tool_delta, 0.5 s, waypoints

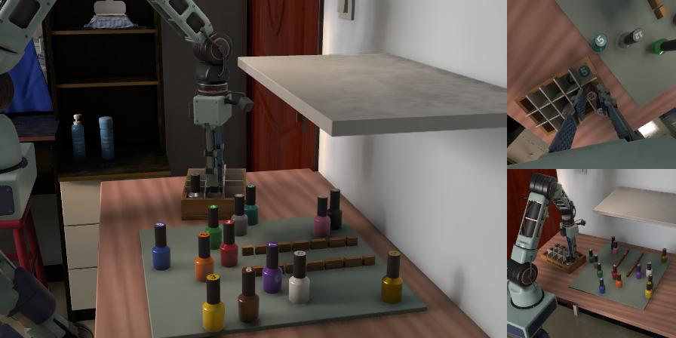R -86 435 1348, 0 100 0, -23 0 -97, 27. Base. Camera 536, 0 30 95, 100 0 0

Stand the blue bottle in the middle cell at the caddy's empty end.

R499526461500500501508 B500500500
